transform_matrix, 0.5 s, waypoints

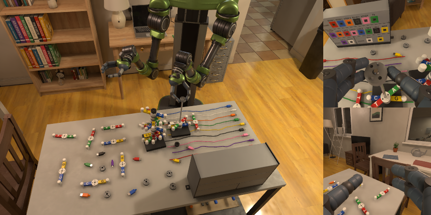R 570 -438 1098, 81 -58 -2, -57 -81 14, 44, tips 0 -31 145, 12 30 146, -12 30 146. L 635 5 1030, 74 39 -55, 32 -92 -23, 28, tips 0 23 146, 12 -21 146, -12 -23 147. Base. Camera 1501 7 1837, -69 -9 -72, -15 99 2
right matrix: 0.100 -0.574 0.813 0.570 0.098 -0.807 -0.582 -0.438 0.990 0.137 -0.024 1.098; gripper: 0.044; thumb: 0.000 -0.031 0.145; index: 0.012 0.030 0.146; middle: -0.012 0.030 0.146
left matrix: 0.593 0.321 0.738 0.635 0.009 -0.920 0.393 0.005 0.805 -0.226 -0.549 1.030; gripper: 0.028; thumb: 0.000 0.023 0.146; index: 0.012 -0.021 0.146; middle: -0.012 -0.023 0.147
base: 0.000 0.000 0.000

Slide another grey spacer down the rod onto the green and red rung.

right matrix: 0.100 -0.574 0.813 0.570 0.099 -0.807 -0.582 -0.437 0.990 0.138 -0.024 1.098; thumb: 0.000 -0.032 0.146
left matrix: 0.594 0.321 0.738 0.634 0.009 -0.919 0.393 0.006 0.804 -0.227 -0.549 0.907; gripper: 0.020; thumb: 0.000 0.018 0.145; index: 0.012 -0.019 0.146; middle: -0.012 -0.019 0.146
